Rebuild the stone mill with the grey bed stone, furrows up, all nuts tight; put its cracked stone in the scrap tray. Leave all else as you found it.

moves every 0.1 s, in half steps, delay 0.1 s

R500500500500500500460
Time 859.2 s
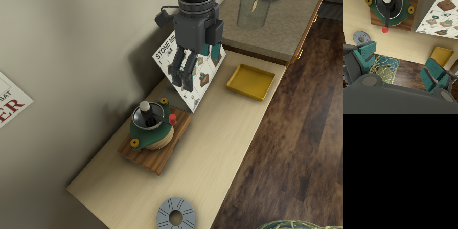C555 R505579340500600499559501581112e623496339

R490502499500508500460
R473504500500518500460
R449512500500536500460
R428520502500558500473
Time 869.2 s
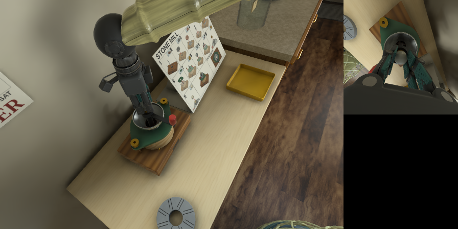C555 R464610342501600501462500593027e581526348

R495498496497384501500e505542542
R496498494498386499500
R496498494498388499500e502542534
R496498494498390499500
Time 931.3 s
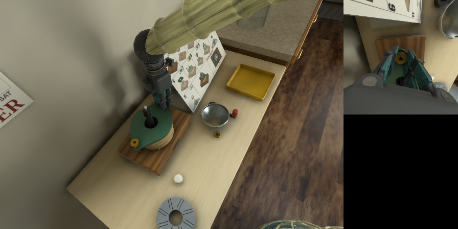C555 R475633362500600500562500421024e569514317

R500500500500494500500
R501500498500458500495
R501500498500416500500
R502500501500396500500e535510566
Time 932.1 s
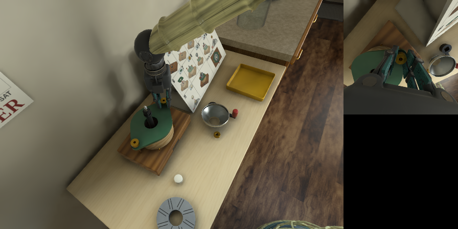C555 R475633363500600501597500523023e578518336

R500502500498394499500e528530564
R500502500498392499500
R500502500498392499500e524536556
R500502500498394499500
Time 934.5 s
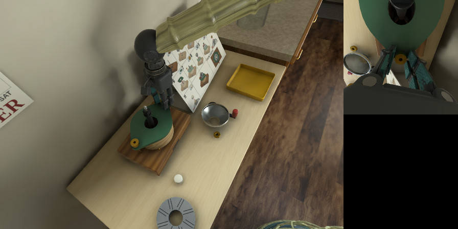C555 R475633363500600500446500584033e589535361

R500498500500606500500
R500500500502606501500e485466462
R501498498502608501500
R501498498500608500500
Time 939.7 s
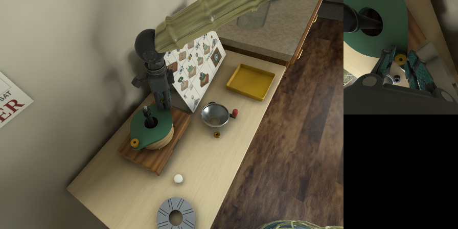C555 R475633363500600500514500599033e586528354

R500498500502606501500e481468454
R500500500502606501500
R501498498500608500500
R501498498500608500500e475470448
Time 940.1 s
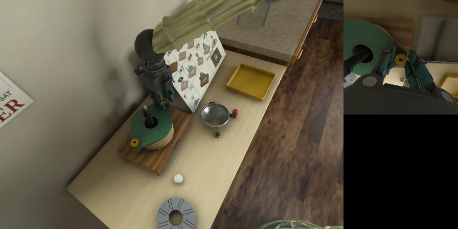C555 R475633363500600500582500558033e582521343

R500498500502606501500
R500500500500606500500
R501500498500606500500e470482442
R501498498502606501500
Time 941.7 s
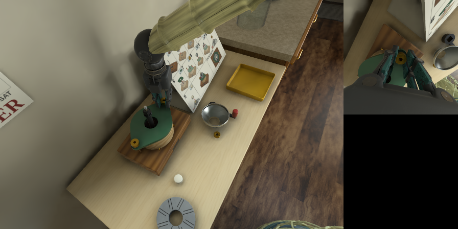C555 R475632363500600501600500502023e577517333

R501500498498392499500
R501500498499392497500e526532563
R501500498499392497500
R501500498498392499500
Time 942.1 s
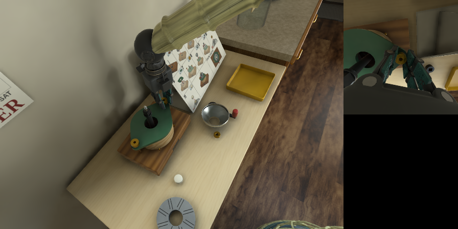C555 R475632363500600501567500574023e583523346

R501500498498392499500e521538551
R501500498499394497500
R500500500499394497500e516540547
R501500498498392499500
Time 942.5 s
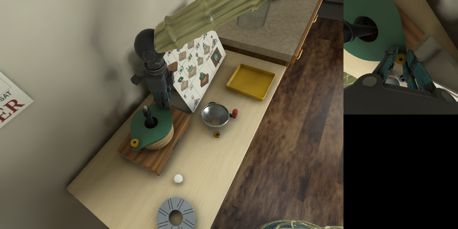C555 R476632363500600501492499600023e587530356

R501500498498392499500
R500500500498394499500e514540536
R500500500498394499500
R500500500498398499500e511536531
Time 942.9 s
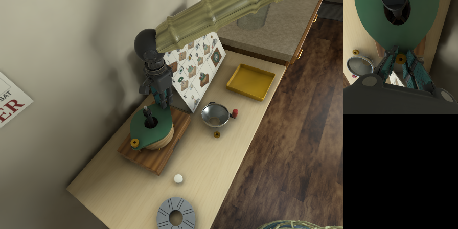C555 R476632363500600500422499562023e590538364

R500500500500434500500
R500502500500476500500
hold
hold
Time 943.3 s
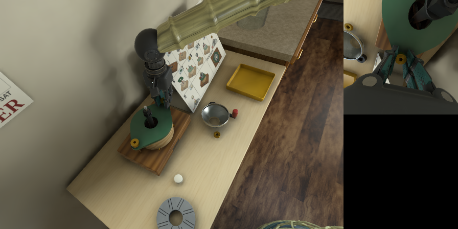C555 R476632363499600500407499537023e591541366

R500502500500500500510
hold
hold
hold
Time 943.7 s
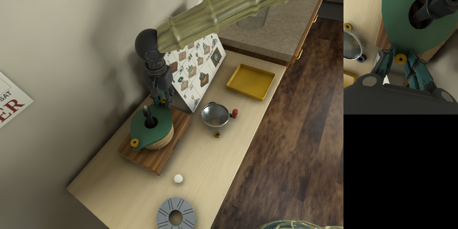C555 R476633363499600500407499537033e591541367

R501498498500520500500
R501498498500562500500e492482485
R499498497500596500500
R499498497500606500500e488468471
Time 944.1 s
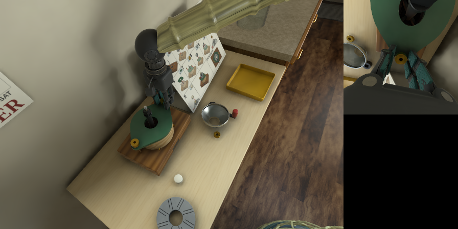C555 R476633363500600500430500571033e590537363

R501498498500608500500
R500498500500608500500
R500498500502608501500e485466462
R499498497502606501500
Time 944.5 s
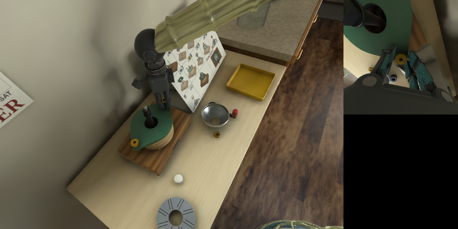C555 R476632363500600500504500600033e587530355

R501500498500606500500
R500498500500606500500e481466454
R500498500502606501500
R500500500502608501500
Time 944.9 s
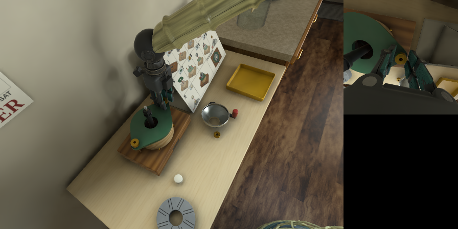C555 R475632363500600500575500566033e582522345

R501500498502608501500e475474448
R499498497500606500500
R500500500499606502500
R500498500502608501500
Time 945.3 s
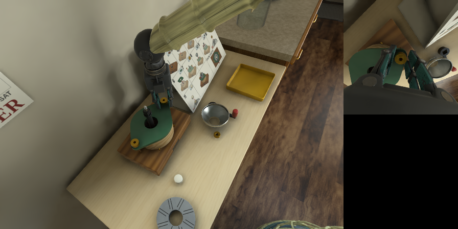C555 R475633363500600500600500490033e577517333

R501498498502608501500e470482438
R499498497502606501500
R500500500500586500486
R500500500500544500500
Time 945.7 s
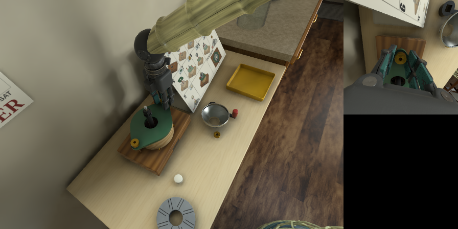C555 R475632362500600500566500425033e570514319

hold
hold
R503500499500478500500
R501500498500436500495e522506543
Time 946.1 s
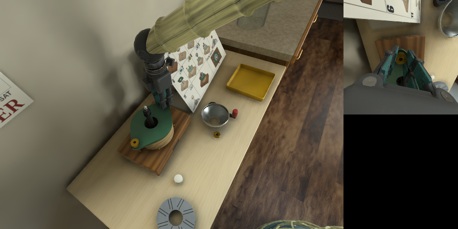C555 R475632362500600500566500425023e570514319

R501500498500404500500
R500500500498392499500
R500500500498392499500e534520570
R500500500498392499500
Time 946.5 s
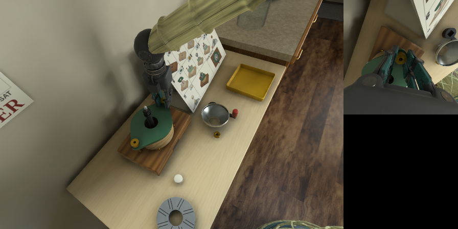C555 R475632362500600501600500492023e577516332

R500500500498392499500e530528564
R500500500498392499500
R500500500498392499500e527532559
R500500500500394500500
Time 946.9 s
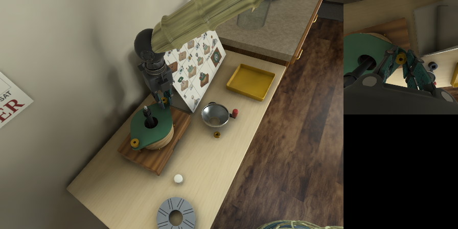C555 R476632363500600500574500567023e583522345

R500500500500394500500e523536554
R498500499499392497500
R498500499499392497500
R498500499500394500500e517538543
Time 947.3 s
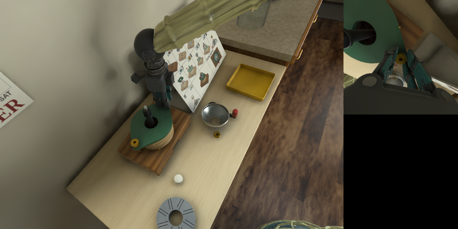C555 R476632363501600500502500600023e587530355

R500500500499392502500
R500500500498392499500
R500500500498394499500e512536533
R499500497498394499500
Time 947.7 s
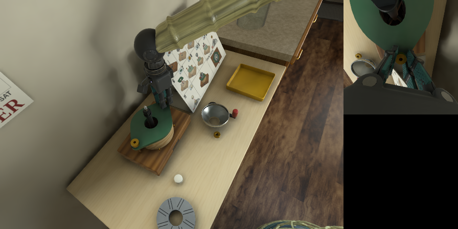C555 R476632363500600500428500570023e590537364

R501500498498414499500e508532526
R501500498500456500500
R501500498500488500500
hold
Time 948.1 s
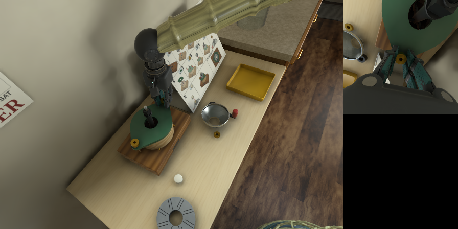C555 R476632363500600500407500537023e591541367

hold
R501500498500500500510
hold
hold
hold
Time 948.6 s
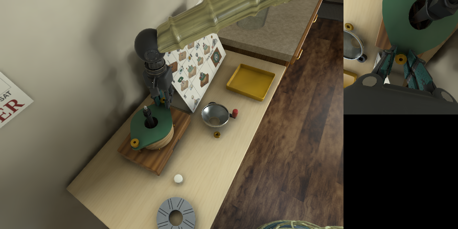C555 R476632363500600500407500537033e591541367

R498500499500520500500
R498500499500564500500
R500498500500596500500e491472476
R501496498500606500500
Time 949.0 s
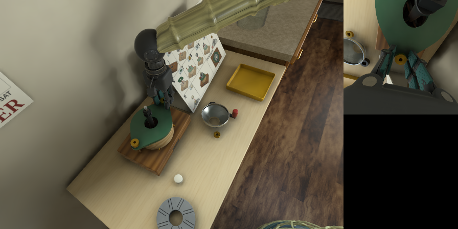C555 R476632363500600500423500564033e590538364

R501500498500606500500e489466469
R498500499501606503500
R500500500502608501500e487466462
R501496498500608500500
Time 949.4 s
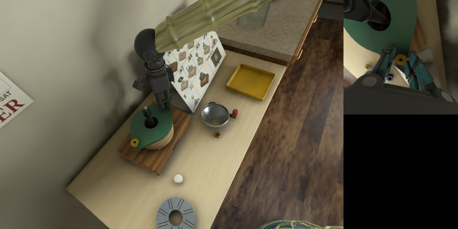C555 R475632363500600500493500600033e587530356

R501498498500608500500
R500498500502606501500e481466454
R499500497502606501500
R500500500500608500500
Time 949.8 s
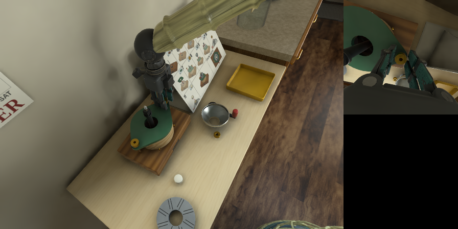C555 R475632363500600500568500573033e583523346

R500498500500608500500e475470448
R500498500502606501500
R500500500502606501500
R501498498500606500500e473480441
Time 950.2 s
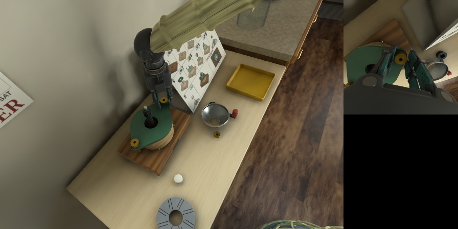C555 R476632363500600500600500500033e577517333

R501498498500606500500
R500500500502608501500e469488440
R498498499502586501486
R500498500502544501500
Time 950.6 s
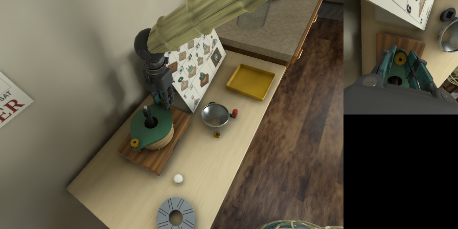C555 R475632362500600500570500429033e571514321

hold
R502500501500500500500
R502500501500478500500
R503500499500436500493
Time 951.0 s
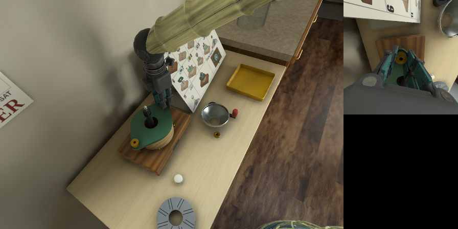C555 R475632362500600500563500422025e571514320

R502500501500406500500
R502500501498396499500e533516567
R502500501498394499500
R500502500498394499500e532524565
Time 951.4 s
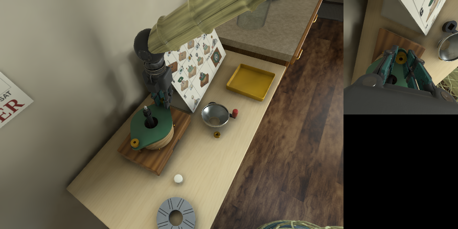C555 R475632362500600500598500480025e577516333

R500502500499396497500
R500502500499396497500e526532561
R499502502498396499500
R499502502498394499500
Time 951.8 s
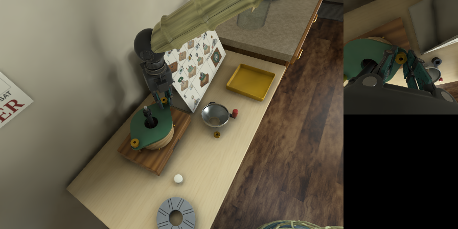C555 R476632362500600500583500556025e583522345

R499502502500394500500e521534551
R498502499500396500500
R498502499498396499500e519538546
R498502499498394499500
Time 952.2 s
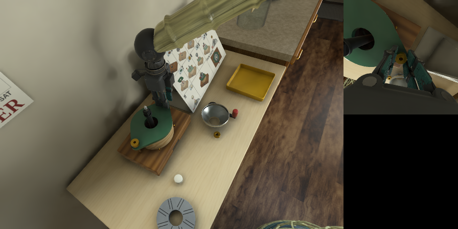C555 R476632363500600500519500598025e587529355

R498500499500394500500e516540541
R498498499500390500500
R498498499498390499500
R498496499498392499500e512536533
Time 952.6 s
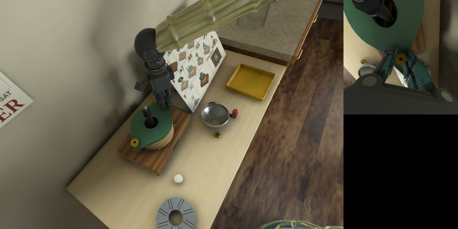C555 R476632363500600501441500581025e590537363

R498494499500402500500
R498498499500442500500
R501498498500482500500
hold
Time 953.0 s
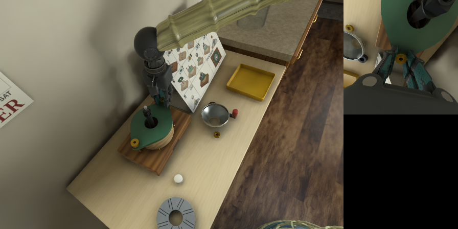C555 R476631363500600500407500537025e591541367

R501498498500500500500
R501496498
R499480496500502500500
R499458489500510500500e506484494
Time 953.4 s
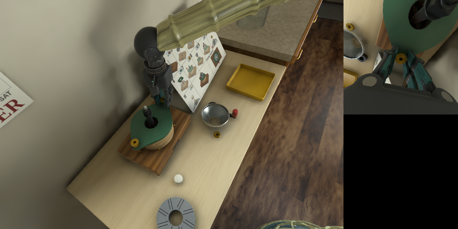C555 R476631363500600500407500537025e592540366

R502438473500532500500
R507432452500554500500
R513440428500570500500
R514454410500580500500e505432447
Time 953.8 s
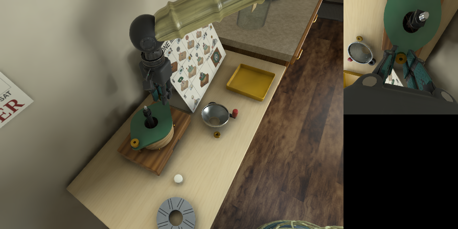C555 R477618355499600500422499562025e594529360

R515474402500584500500e500436443
R516494400500586500500e493438437
R514512399500584500500e485444430
R511526401498584499500e476450425
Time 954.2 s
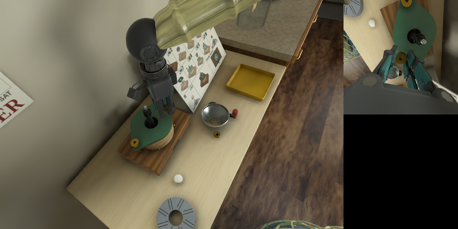C555 R480614334499600501475499597025e593515345

R506538403498584499500e469456421
R500548408500582500500e460464416
R496558415500580500500
R490564421499580502500
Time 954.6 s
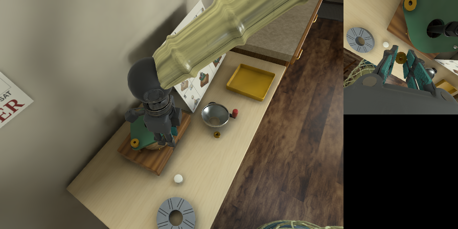C555 R481623313500600501536499593025e584507326

R481572429499580502500
R474578439499580502500e428510410
R464582450500580500500e424524417
R457584463502578501500e423536420
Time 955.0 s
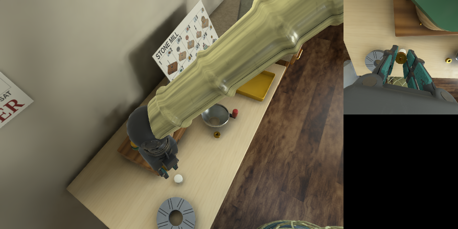C555 R477640298500600500583500555025e568509306

R455580477501570503500
R458570488501556503500
R472560497499532502500
R485552501
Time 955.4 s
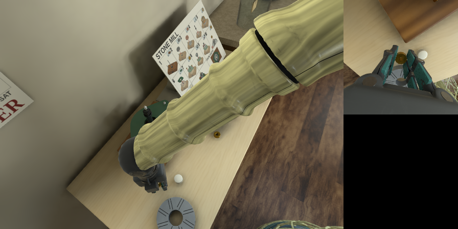C555 R467656293501600500599499511025e555518295

R495536503
R500522500
R501508498
R501506498
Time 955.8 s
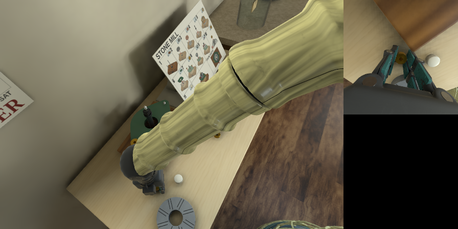C555 R466663294500600500600500509025e552521295

hold
hold
R500500500500500500500
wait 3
R500500500500500500512
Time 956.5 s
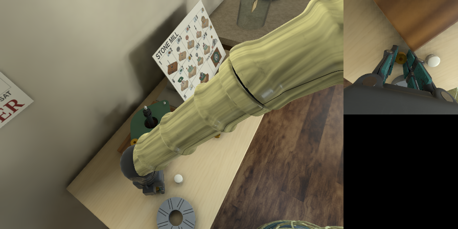C555 R466663294500600500600500509025e552521294

hold
hold
hold
R500498500
R501488498
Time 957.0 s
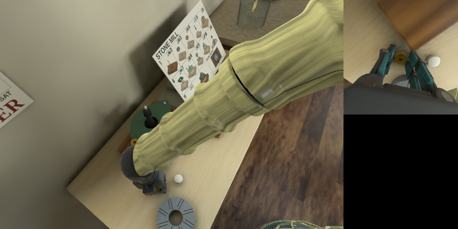C555 R466663294500600500600500509037e552521294

R501474498
R501450496500510500500
R503430497500526500500
R506412502500550500500e538452472
